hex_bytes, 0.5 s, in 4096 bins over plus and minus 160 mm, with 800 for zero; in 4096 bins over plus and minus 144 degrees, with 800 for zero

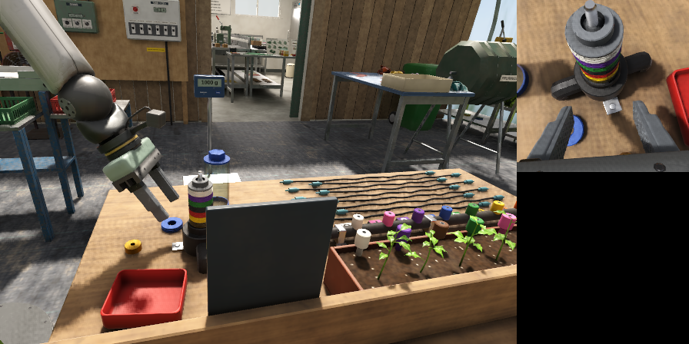R -156 305 490, 53 85 -2, -2 -1 -100, 60. Camera 397, 2 42 91, 100 -6 0

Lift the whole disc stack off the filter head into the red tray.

9EA7EE9E07D486083E747
